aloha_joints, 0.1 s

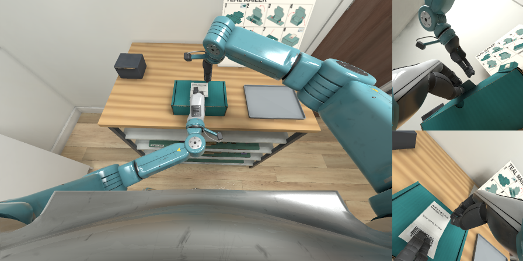R joints 80 15 -77 78 44 -81 63, 595 -48 119, -10 0 -99, 99 -3 -10, 0, tips 15 41 124, 22 51 126, 4 50 125. L joints 28 8 -67 93 -73 -67 95, 521 -16 92, 86 -7 -51, -52 -10 -85, 0, tips 15 -42 124, 21 -52 125, 4 -54 124. Torso joints 310. Base. Head 0 62. Camera 132 0 526, 47 0 -88, 0 -100 0
[0.487, 0.137, -1.174, 1.619, -1.267, -1.170, 1.661, 0.00, 0.015, -0.042, 0.124, 0.021, -0.052, 0.125, 0.004, -0.054, 0.124, 1.397, 0.255, -1.336, 1.364, 0.775, -1.410, 1.107, 0.00, 0.015, 0.041, 0.124, 0.022, 0.051, 0.126, 0.004, 0.050, 0.125, 0.310, 0.000, 0.000, 0.000, -0.001, 1.082]

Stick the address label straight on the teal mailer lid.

[0.486, 0.137, -1.175, 1.618, -1.266, -1.170, 1.662, 0.00, 0.016, -0.051, 0.120, 0.020, -0.043, 0.122, 0.004, -0.052, 0.123, 1.375, 0.169, -1.362, 1.283, 0.736, -1.378, 1.135, 0.00, 0.015, 0.044, 0.123, 0.021, 0.049, 0.125, 0.005, 0.049, 0.125, 0.310, 0.000, 0.000, 0.000, -0.002, 1.082]
